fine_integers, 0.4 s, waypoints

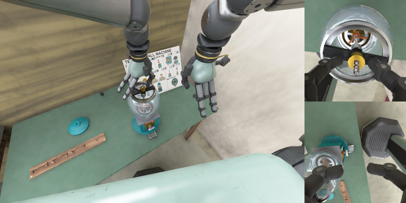R 379 -203 407, 1 1 -100, -97 -24 -1, 33, tips 0 -26 129, 23 98 133, 0 24 131, -23 100 132. L 494 -31 351, -1 0 -100, 37 -93 0, 39, tips 0 29 145, 23 -102 130, 0 -27 146, -23 -97 134. Base. Camera 125 -14 726, 59 -10 -80, -17 -99 0
37942,-20341,40668,-24634,19370,-24,3250,0,-2605,12856,2303,9825,13299,0,2415,13061,-2303,9965,13179,49442,-3119,35083,-30830,-5883,72,3872,0,2926,14473,2303,-10177,12991,0,-2716,14635,-2303,-9720,13385,0,0,0

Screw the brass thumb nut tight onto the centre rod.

37948,-20312,40671,-24640,19374,-32,3240,0,-2583,12855,2303,10246,12893,0,2425,13053,-2303,10404,12760,49500,-3175,35115,-25899,-17637,96,3918,0,2925,14471,2303,-10308,12887,0,-2648,14646,-2303,-10203,12933,16,14,-3
